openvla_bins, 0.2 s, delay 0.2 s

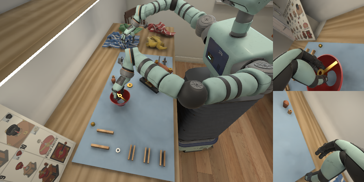R -54 -345 937, 0 65 76, -94 26 -22, 48, tips 13 9 105, 20 70 106, 5 70 105. L -84 23 655, 0 66 75, 59 -61 53, 11, tips 12 -25 104, 20 -47 105, 5 -50 105. Camera 594, 0 -66 -76

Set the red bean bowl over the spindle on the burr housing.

128 128 128 128 128 128 153 128 128 128 128 128 128 128 128 128 145 99 117 128 130 130 0 128 125 127 128 130 127 127 130 127
